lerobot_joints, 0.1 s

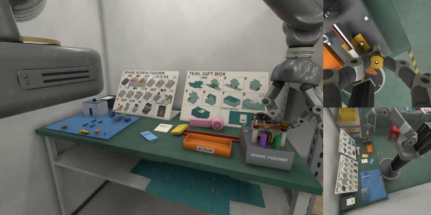R joints 28 54 -29 83 15 59 37, 488 -468 953, 0 0 -100, -50 -87 0, 19, tips 0 -23 175, 30 101 173, 0 19 178, -30 96 176. Torso joints 870. Base. Camera -98 -325 1130, 87 40 -27, 42 -91 -1
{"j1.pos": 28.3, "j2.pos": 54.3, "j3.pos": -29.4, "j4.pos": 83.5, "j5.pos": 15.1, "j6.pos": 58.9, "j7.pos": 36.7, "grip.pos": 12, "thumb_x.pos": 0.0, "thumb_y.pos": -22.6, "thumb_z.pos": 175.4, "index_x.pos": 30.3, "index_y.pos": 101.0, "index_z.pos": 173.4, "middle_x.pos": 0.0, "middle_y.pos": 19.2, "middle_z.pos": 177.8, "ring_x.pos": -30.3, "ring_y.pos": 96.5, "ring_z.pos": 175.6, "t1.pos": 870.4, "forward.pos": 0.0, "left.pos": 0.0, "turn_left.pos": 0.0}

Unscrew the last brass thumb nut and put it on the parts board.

{"j1.pos": 32.6, "j2.pos": 52.5, "j3.pos": -22.5, "j4.pos": 83.4, "j5.pos": 8.5, "j6.pos": 56.9, "j7.pos": 14.4, "grip.pos": 2, "thumb_x.pos": 0.0, "thumb_y.pos": -11.6, "thumb_z.pos": 171.8, "index_x.pos": 30.3, "index_y.pos": 95.7, "index_z.pos": 175.6, "middle_x.pos": 0.0, "middle_y.pos": 3.2, "middle_z.pos": 171.6, "ring_x.pos": -30.3, "ring_y.pos": 95.0, "ring_z.pos": 176.4, "t1.pos": 870.5, "forward.pos": 0.0, "left.pos": 0.0, "turn_left.pos": 0.0}
